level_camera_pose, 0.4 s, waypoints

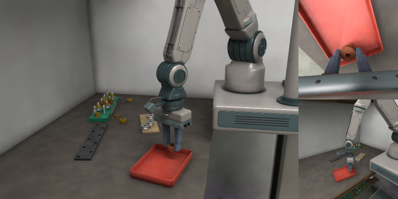R 60 400 776, 0 100 0, -71 0 70, 31. Base. Camera 1252, -1 31 95, 100 3 0
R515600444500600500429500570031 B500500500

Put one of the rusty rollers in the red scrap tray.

R515602444500600500429500570021
